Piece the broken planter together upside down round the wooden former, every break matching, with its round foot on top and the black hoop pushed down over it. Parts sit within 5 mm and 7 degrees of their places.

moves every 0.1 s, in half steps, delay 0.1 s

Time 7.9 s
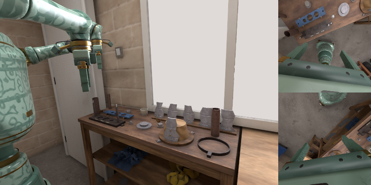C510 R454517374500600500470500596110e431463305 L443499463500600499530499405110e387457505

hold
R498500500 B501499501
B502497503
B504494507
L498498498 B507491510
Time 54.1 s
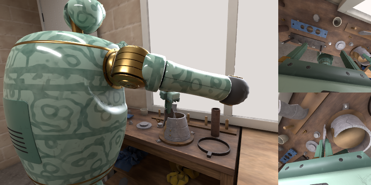C510 R535565430491598519540521411006e573524355 L478524488500600499584500446110e406470487

R500502497
hold
hold
hold
hold
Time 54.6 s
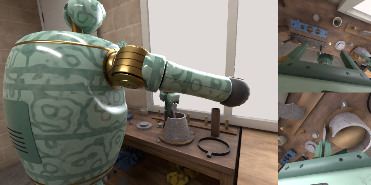C510 R535566429491598518539520410006e573524354 L478524488500600499584500446110e406470487

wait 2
R500500497
R500502494
R500504492503500500500
R502506487
R502506485
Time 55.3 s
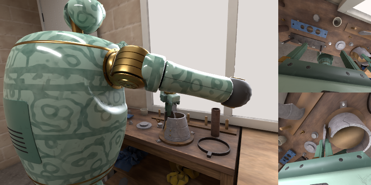C510 R536567428491598519539521410006e573525353 L478524488500600499584500446110e406470487

R504504483
R503502486
R503500489
R503500492
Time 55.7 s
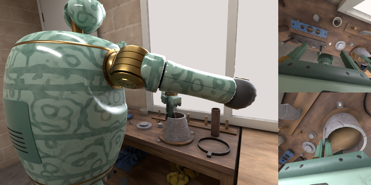C510 R536568425491598520539522410006e573524349 L478524488500600499584500446110e406470487

R502502496
hold
hold
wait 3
R499500499501500499526
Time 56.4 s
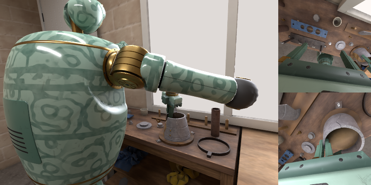C510 R537569424491598519539522410006e573524348 L478524488500600499584500446110e406470487

hold
hold
hold
R501492499
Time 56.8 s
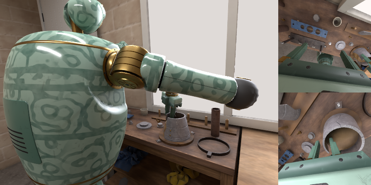C510 R537569424491598520539522411032e573524347 L478524488500600499584500446110e406470487

R502482496499500501500
R502468493
R503454492
R505452493500496500500
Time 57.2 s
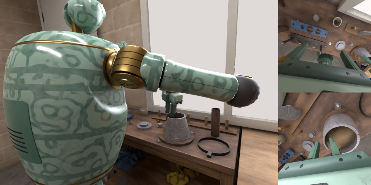C510 R537564423491598519539522410032e574522347 L478524488500600499584500446110e406470487

R504464502500488500500
R508476514500476500500
R509486524500462500500
R510492532500452500500
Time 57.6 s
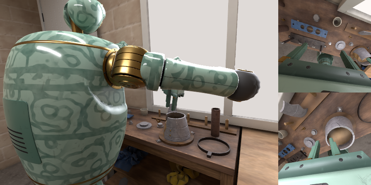C510 R539557424488598518551522417032e575518349 L478524488500600499584500446110e406470487

R511496536500448500500
R511496539500446500500
R511496539500444500500
R511496539500444500500
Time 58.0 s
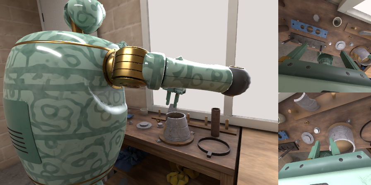C510 R541556433482598512580521444032e575516357 L478524488500600499584500446110e406470487

R513496537503444500500
R513496537503444500500
R513496540501444499500
R513496540500444500500
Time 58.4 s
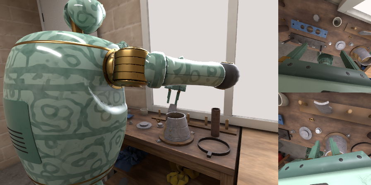C510 R544555441478598504596522482032e574513367 L478524488500600500584500446110e406470487

R513498540500444500500
R514498539501444499500
R514498539503442500500
R513498540503444500500
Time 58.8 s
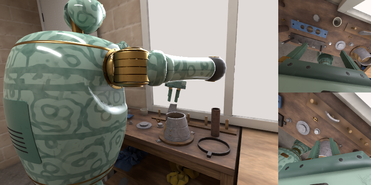C510 R547555450479598494595522524032e571507380 L478524488500600499584500446110e406470487

R513498540501444499500
R513498540501444499500
R514498539501446499500
R513502534500450500500
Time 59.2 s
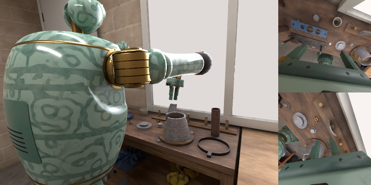C510 R550554458482598487579522557032e564501392 L478524488500600499584500446110e406470487

R509506530500458500500
R506512521501470499500
R504514510501482499500
R503512503
